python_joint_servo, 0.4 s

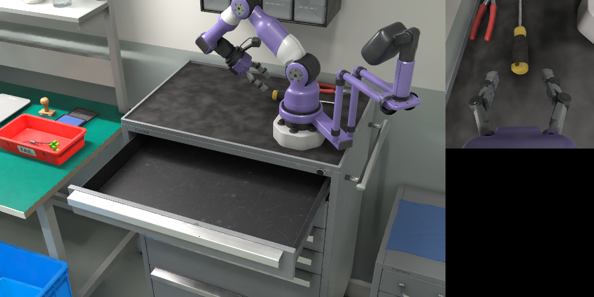R joints 56 45 97 75 67 -84, 2 -231 174, -68 34 -65, 54 83 -12, 62. Camera 638 1170 963, -27 -78 -56, -94 35 -4
arm.servo_j([0.981, 0.789, 1.686, 1.305, 1.175, -1.474])
arm.gripper.move(0.062)

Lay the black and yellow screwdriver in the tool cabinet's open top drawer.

arm.servo_j([0.992, 0.773, 1.734, 1.232, 1.149, -1.406])
